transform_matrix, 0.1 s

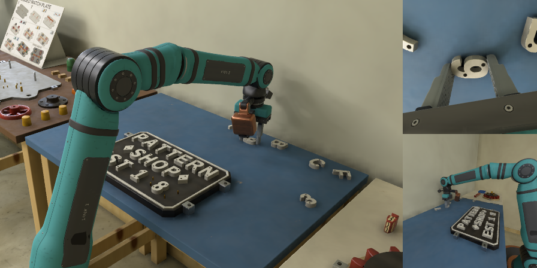R 736 -303 14, 0 0 -100, -11 -99 0, 46. Camera -516 -557 652, 85 29 -44, 34 -94 4
matrix: 0.994 -0.107 0.000 0.736 -0.107 -0.994 -0.004 -0.303 0.000 0.004 -1.000 0.014; gripper: 0.046

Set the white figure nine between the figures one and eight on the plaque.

matrix: 0.994 -0.106 0.001 0.735 -0.106 -0.994 -0.005 -0.302 0.002 0.004 -1.000 0.027; gripper: 0.037
